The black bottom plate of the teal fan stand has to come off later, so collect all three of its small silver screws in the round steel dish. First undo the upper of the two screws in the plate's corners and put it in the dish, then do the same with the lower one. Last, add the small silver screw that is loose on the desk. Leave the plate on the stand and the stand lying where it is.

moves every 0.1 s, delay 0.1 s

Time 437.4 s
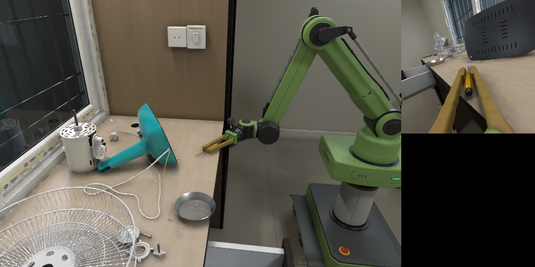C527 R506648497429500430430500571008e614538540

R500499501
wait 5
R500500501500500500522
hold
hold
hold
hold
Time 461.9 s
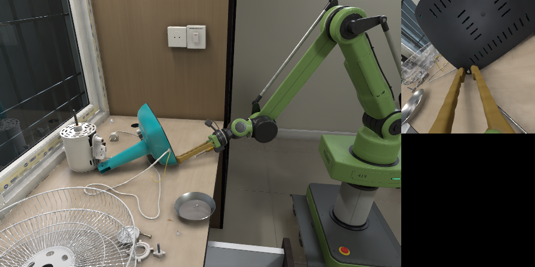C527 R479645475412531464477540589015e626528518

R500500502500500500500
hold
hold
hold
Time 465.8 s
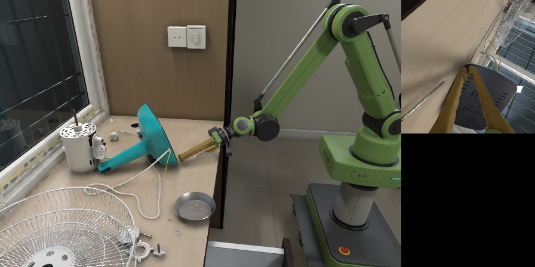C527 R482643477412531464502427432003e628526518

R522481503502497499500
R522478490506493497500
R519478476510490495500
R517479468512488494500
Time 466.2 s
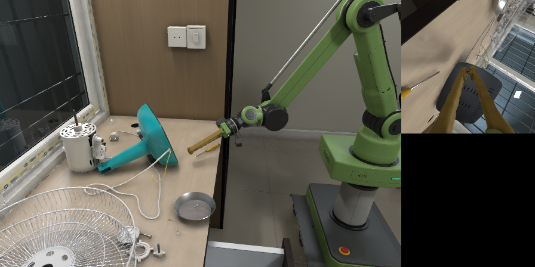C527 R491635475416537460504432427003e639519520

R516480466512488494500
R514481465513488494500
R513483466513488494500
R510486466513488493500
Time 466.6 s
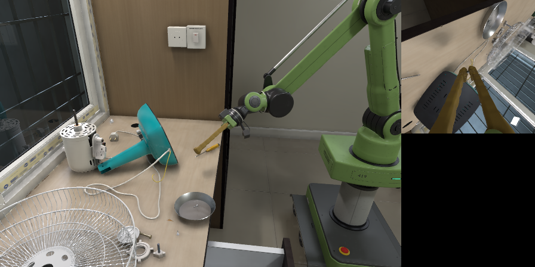C527 R497627460427553456511446417003e652513519

R509487466512488493500
R507490466513488494500
R505491467513488494500
R503494467513488494500
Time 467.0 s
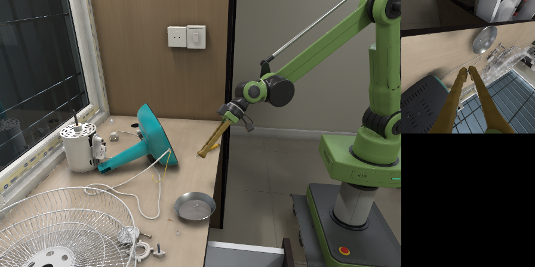C527 R501622445441568457522462410003e656512516

R501496468513489494500
R499498467514490494500
R498500467514490494500
R495503468515490494500
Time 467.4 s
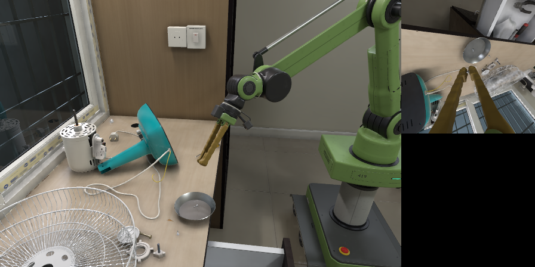C527 R501621431454581464533478408003e651514510

R494504468515490494500
R492506469514491494500
R492506473512492495500
R493505480509494497500
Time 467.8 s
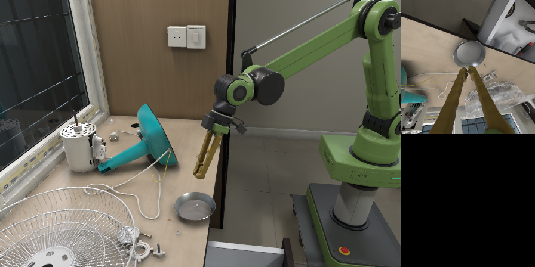C527 R498623417466591477544494411003e641522500

R496503487506496498500
R498501494503498499500
hold
R500499501
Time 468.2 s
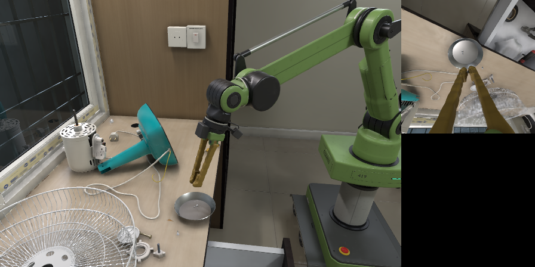C527 R496625412470594483549500413003e635528494

hold
hold
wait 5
R497509499
R495521497
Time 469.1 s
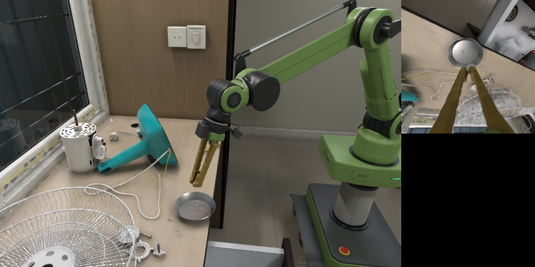C527 R496625412470594483549500413003e635528494

R492533495
R492536495
R494534496
R498527499
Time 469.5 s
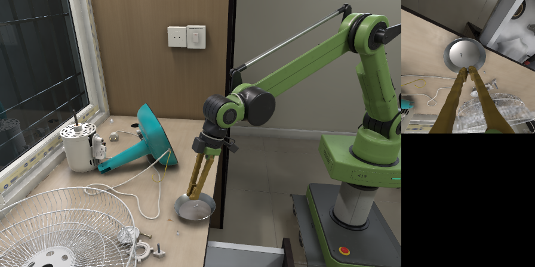C527 R493637410470594483549500413003e630532491

R499519500
R499513501
R500506501
hold
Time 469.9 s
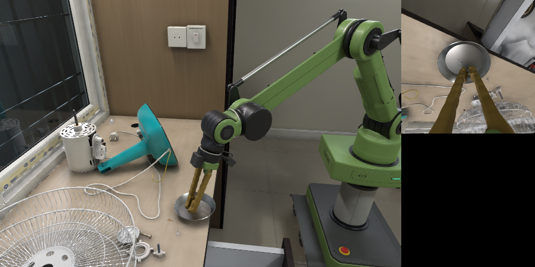C527 R492647409470594483549500413003e626536489

hold
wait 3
R500500501
hold
R500500501
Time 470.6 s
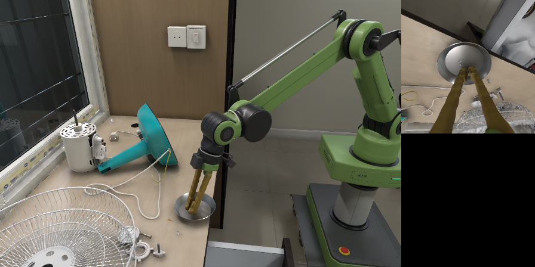C527 R492648409470594483549500413003e626536489

R500500501
R500501501
hold
R500500501
R500499501
hold
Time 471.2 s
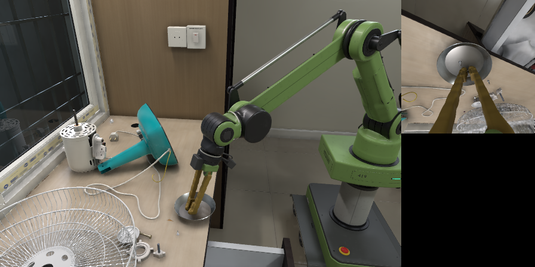C527 R492648409470594483549500413003e626536489

hold
hold
hold
hold
R500499501500500500510
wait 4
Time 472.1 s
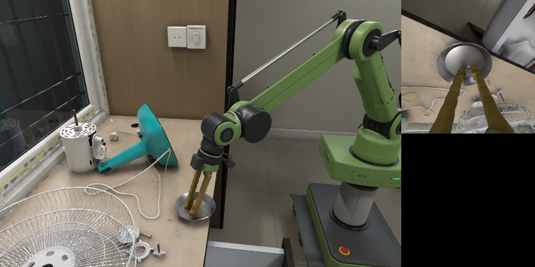C527 R492648409470594483549500413016e626536489

hold
R500498501
R500496501
R500494501
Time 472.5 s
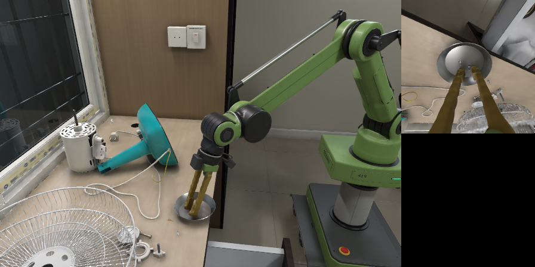C527 R492648409470594483549500413016e626536489

R500491501
R500492501
hold
hold
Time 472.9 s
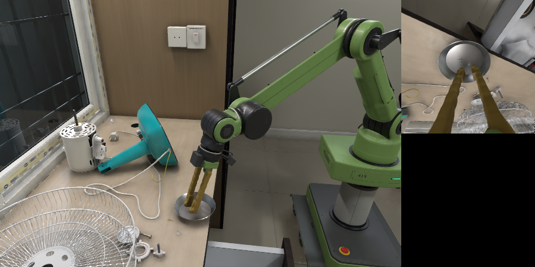C527 R492645409470594483549500413016e627535489

hold
R500490500
R500480498500500500506
R499474489500499500500
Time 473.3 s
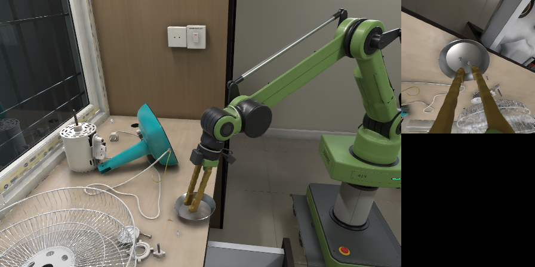C527 R492642409470594483549500413016e627535489

R496476478500498500500
R494484469500497500500
R494493467500496500500
R495499474
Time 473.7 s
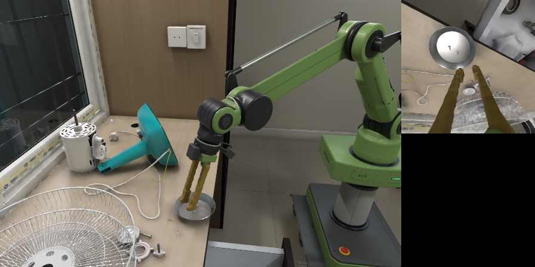C527 R490635399471594483551500414022e627537486

R497499483499498501500
R498499492
hold
hold
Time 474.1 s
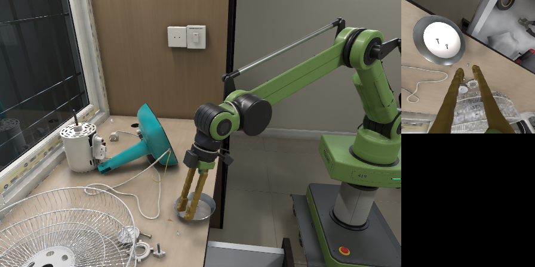C527 R489635392471594482554500416022e624541482

hold
hold
hold
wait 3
R495506497
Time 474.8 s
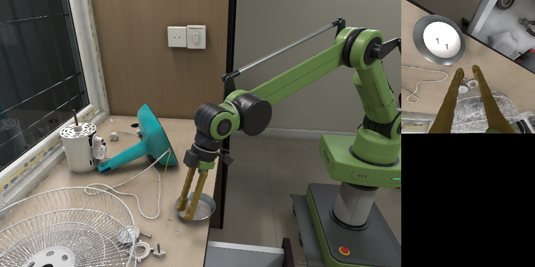C527 R489635392471594482554500416022e624541482

R489514493
R486523491
R488525493
R492522496
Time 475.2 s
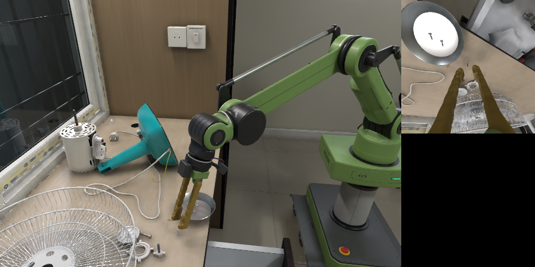C527 R485642389471594482554500416022e620546479

R497515499500500500500
R499507501
hold
R500499501
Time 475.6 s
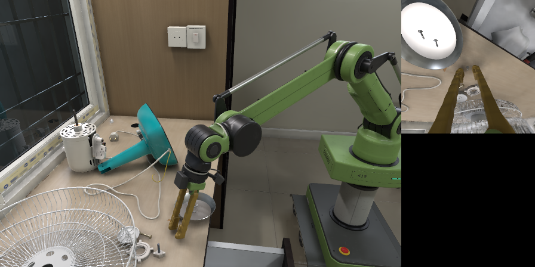C527 R483648388471594482554500416022e617550478

hold
hold
hold
R500498501
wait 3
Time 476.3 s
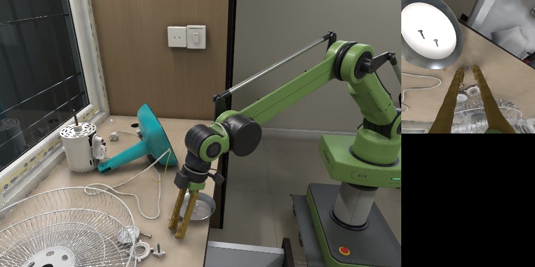C527 R483648388471594482554500416022e617551478

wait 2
R500500500
hold
R500500501
R501500502
hold
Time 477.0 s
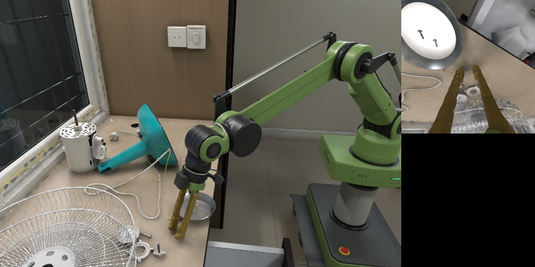C527 R483648388471594482554500416022e617551477

R500500501
hold
R500501501
hold
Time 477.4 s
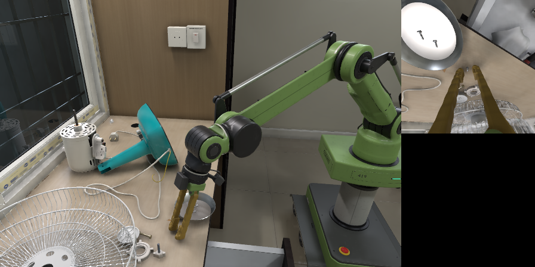C527 R483648388471594482554500416022e617551477

R500500500
R500500500
hold
R500500501
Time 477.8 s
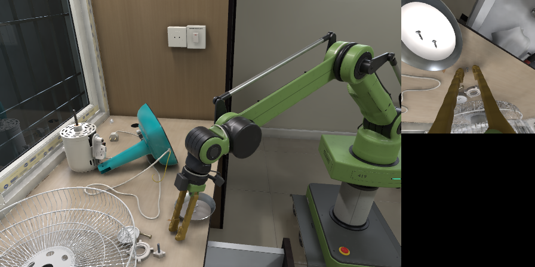C527 R483649388471594482554500416022e617551477

R500500501
R500501501
R500499501
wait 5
R500499501500500500478
R500498501
hold
hold
hold
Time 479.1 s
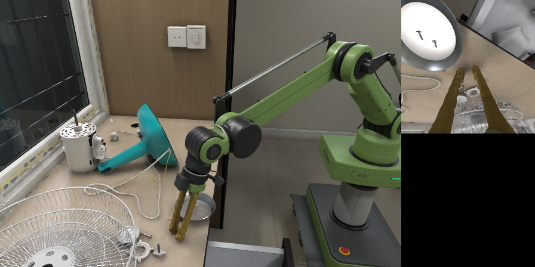C527 R483649388471594482554500416016e617551477

hold
hold
hold
hold
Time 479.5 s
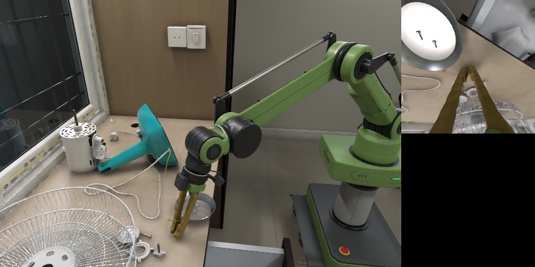C527 R483649388471594482554500416002e617551477

R500488501
R501476502
R506467509500501500500
R512468517
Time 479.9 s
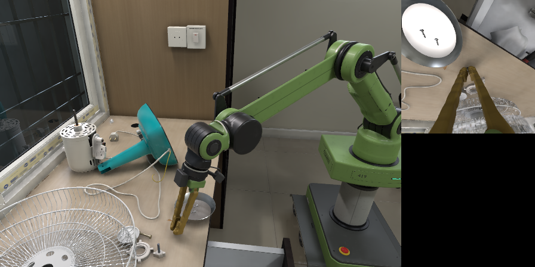C527 R483644388471594482554500416002e618550478

R521478529499502500500
R528492537500503500500
R530500539500503500500
R528501536501502499500
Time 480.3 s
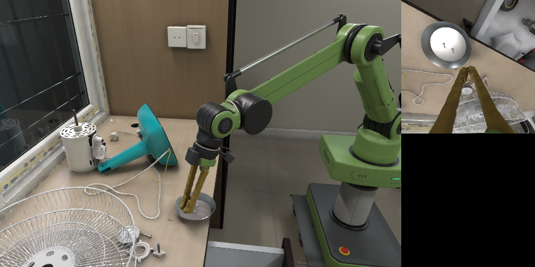C527 R491636399470594482551500414002e627537486

R521501529501502499500
R514500519
R506500509
R502499504500500499500
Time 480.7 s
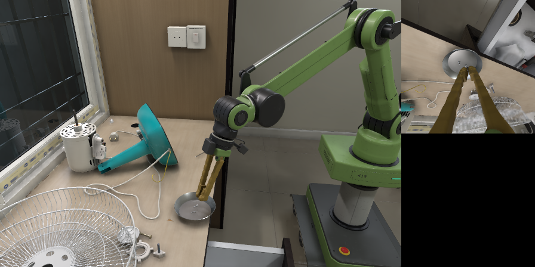C527 R501636411469594483549500413002e635528492

R500500501
hold
hold
hold
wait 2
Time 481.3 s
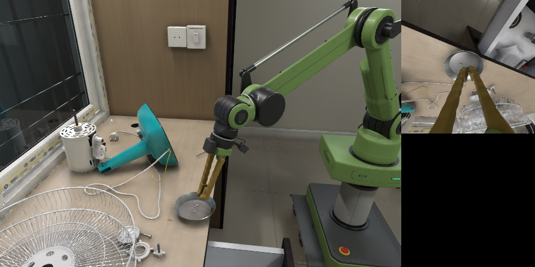C527 R501636412470594483549500413002e635528493

hold
R500506500
R500513500
R499518500
R499517500
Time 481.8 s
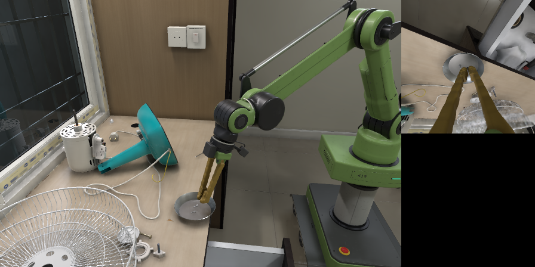C527 R501640411470594483549500413002e635528492

R500516500
R500512500
R500507500
hold
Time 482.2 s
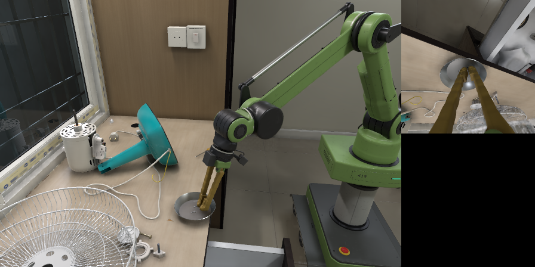C527 R501647411470594483549500413002e632530491

hold
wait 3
R500500501
hold
R500501501
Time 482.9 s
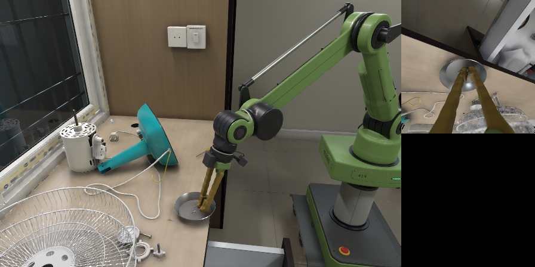C527 R501647411470594483549500413002e632531491

hold
R500500501
R500500501
hold
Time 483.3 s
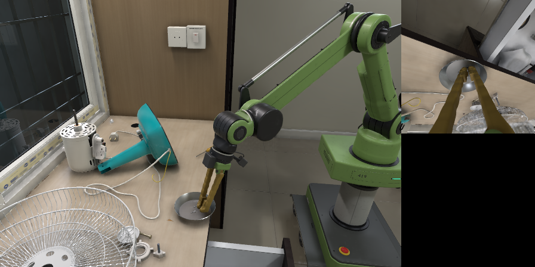C527 R501648411470594483549500413002e632531490

R500500501
R500499501
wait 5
R500499501500500500510
R500499501500500500507
hold
hold
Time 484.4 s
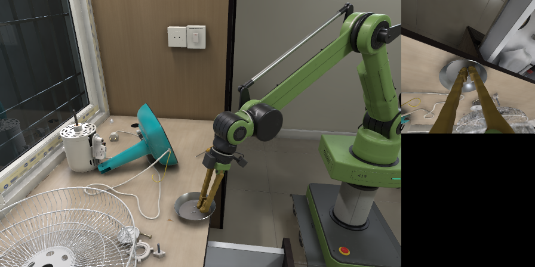C527 R501648411470594483549500413002e632531490

hold
hold
hold
R500497501
R500494501
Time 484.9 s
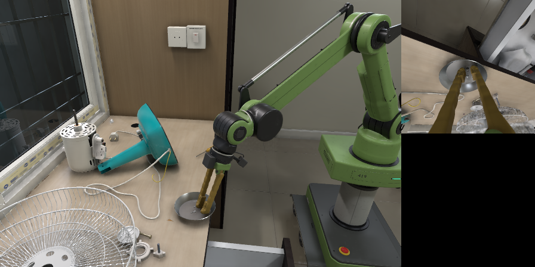C527 R501648411470594483549500413013e632531490

R500490501
R500490501
R500493501
hold
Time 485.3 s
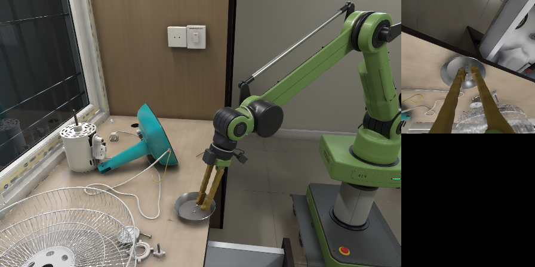C527 R501644411470594483549500413013e633530491

R500499501
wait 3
R500495501e494504491
R500490501e494498491
R501483501e494492491
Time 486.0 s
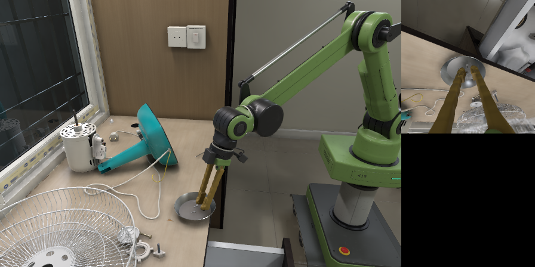C527 R501644411470594483549500413013e633529491

R500479501e495489492
R500474501e495486492
R500473501e495485492
R500475501e495486491
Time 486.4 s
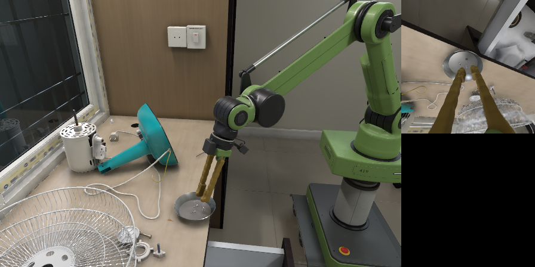C527 R501635411470594483549500413013e633522491

R500478501e494487491
R500480501e494488491
R500479501e494488491
R500479501e494487491
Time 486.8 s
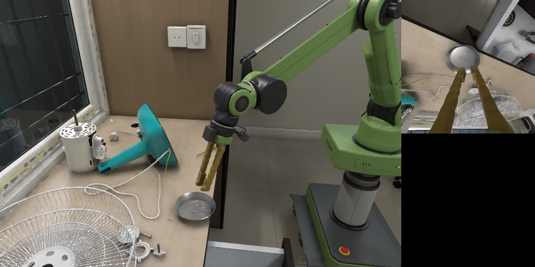C527 R501626411470594483549500413013e633513491

R500479501e494487491
R500478501e494487491
R500478501e494487491
R500476501e494486491
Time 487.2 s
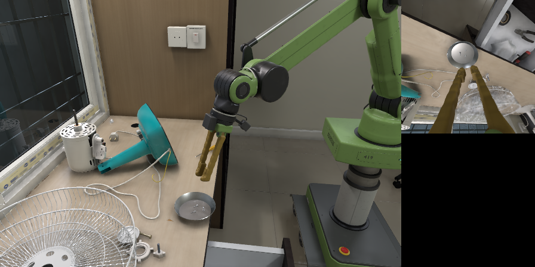C527 R501617411470594483549500413013e633504491

R500476501e494486491
R500478501e494487490
R500478501e494487490
R500478501e494487490
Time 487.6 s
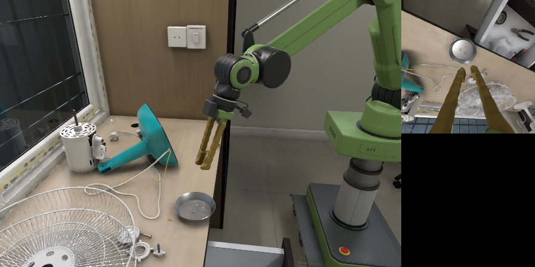C527 R501608411470594483549500413013e633494492

R501480502e493488490
R500484501e492489489
R500489501e492495489
Re493502489
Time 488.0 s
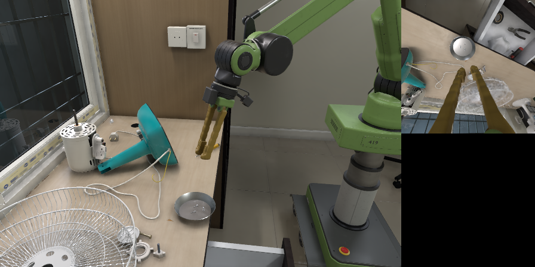C527 R501600411470594483549500413013e633485491

hold
hold
R499498502500500500540
R492500505504500501540
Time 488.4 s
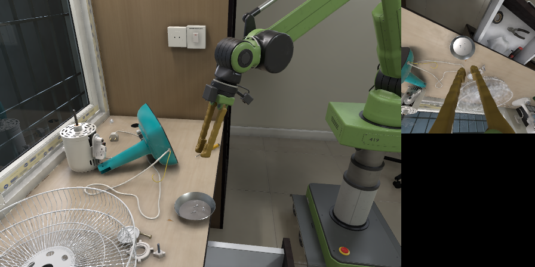C527 R501599411470594483549500413013e633484491

R483502510508499501540
R474504514512499502540
R467505519515499503540
R464506522517498503538
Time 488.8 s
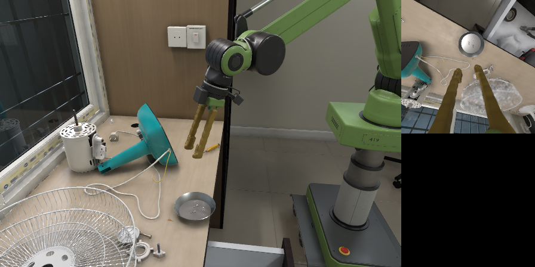C527 R493600415468595495549512414036e629488489

R461507523518498503500
R462508525519499503500
R462509526519500503500
R462510529519500503500
